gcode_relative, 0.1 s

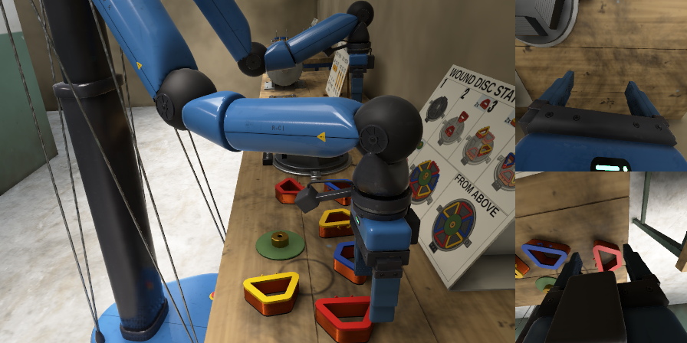R 555 -443 58, 0 -1 -100, 19 -98 0, 78. L 548 316 142, 0 0 -100, 0 100 0, 94. Base. Camera 506 -865 420, -21 89 -41, 98 20 -6

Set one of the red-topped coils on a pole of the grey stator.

T1 G91 G1 X-8.3 Y-5.5 Z-1.1 A0.5 B0.1 C0.8 S78.0
